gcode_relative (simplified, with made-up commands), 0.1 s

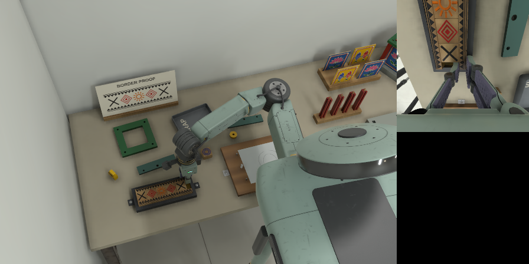R 449 310 40, 0 0 -100, 100 8 0, 13. Base. Camera -251 450 1446, 53 -13 -84, -21 -98 2

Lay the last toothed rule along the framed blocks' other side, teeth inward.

G91 G1 X0.0 Y0.0 Z0.0 A0.0 B0.0 C0.0 S28.2
